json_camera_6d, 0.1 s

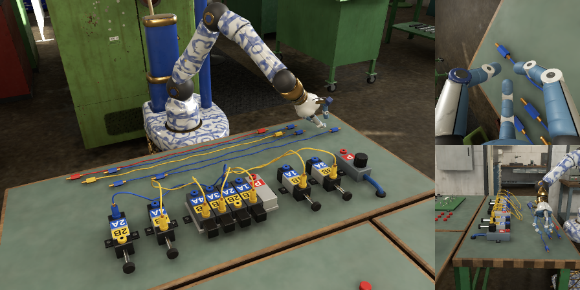R 381 -90 1318, 66 46 60, -63 78 9, 22, tips 0 -19 146, 17 9 147, -17 10 147. Base. Camera 701, -3 -85 -53
{"arm": {"position": [0.381, -0.090, 1.318], "rotation": [0.422, 0.431, -0.798, -0.625, 0.776, 0.088], "gripper": 0.022, "thumb": [0.000, -0.019, 0.146], "index": [0.017, 0.009, 0.147], "middle": [-0.017, 0.010, 0.147]}, "base": [0.000, 0.000, 0.000]}

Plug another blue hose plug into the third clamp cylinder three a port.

{"arm": {"position": [0.383, -0.088, 1.324], "rotation": [0.399, 0.469, -0.788, -0.616, 0.774, 0.149], "gripper": 0.023, "thumb": [0.000, -0.019, 0.146], "index": [0.017, 0.010, 0.147], "middle": [-0.017, 0.009, 0.147]}, "base": [0.000, 0.000, 0.000]}
